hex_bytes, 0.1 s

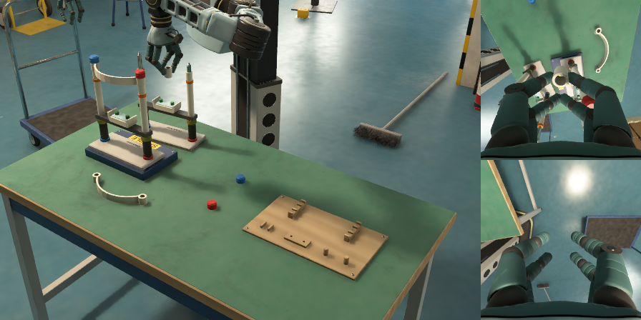R -653 737 2240, 0 100 0, -70 0 71, 29, tips 18 -23 131, 19 23 131, -19 23 131, -19 -22 131. L -227 692 1645, -1 100 -1, -74 -1 -67, 15, tips 19 15 129, 19 -16 130, -19 -5 127, -19 5 127. Base. Camera 1787, 0 52 85, 100 0 0

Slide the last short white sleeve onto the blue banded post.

800800800800800800BC380080080080080080080080080080080080069C7887FD80080D795FFA800800800800800800800800800800800800800800800
